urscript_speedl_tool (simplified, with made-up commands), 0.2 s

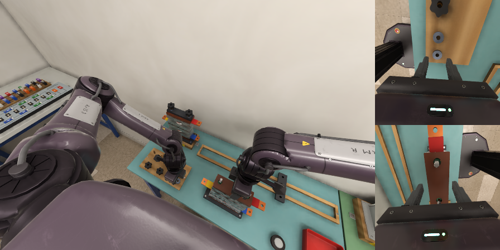R 184 559 158, 0 100 0, -46 0 -89, 67. L -54 714 247, 0 100 0, 48 0 88, 41. Base. Camera 781, 0 77 64, 100 0 0

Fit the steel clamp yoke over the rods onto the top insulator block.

right: speedl(in_tool([0.065, -0.048, -0.134, 0.00, 0.00, -0.59]), a=5)
right: rq_move(99)
left: speedl(in_tool([0.000, 0.000, 0.000, 0.00, 0.00, 0.00]), a=5)
left: rq_move(161)
set_base([0.000, 0.000, 0.00])
